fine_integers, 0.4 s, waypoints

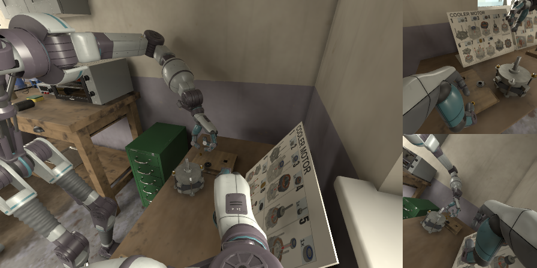R 771 -63 169, -9 56 -82, -14 81 57, 19, tips 24 31 133, 25 86 135, 8 54 93. L 597 297 44, -13 -41 -90, -97 22 4, 10, tips 24 -36 133, 26 -79 135, 8 -55 93. Base. Camera 811 -359 535, -27 82 -51, 96 28 -4
77102,-6337,16893,2494,-29445,-9173,1906,2442,3073,13338,2544,8615,13508,841,5424,9253,59736,29669,4351,17280,-21412,3458,1010,2411,-3646,13332,2602,-7940,13509,828,-5451,9256,0,0,0

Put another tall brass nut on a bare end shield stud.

77106,-6357,16879,2494,-29446,-9173,1910,2438,3005,13341,2542,8620,13503,841,5479,9269,59691,29152,3043,17692,-25661,-196,1008,2422,-3629,13340,2666,-7891,13511,804,-5467,9239,3,-12,3
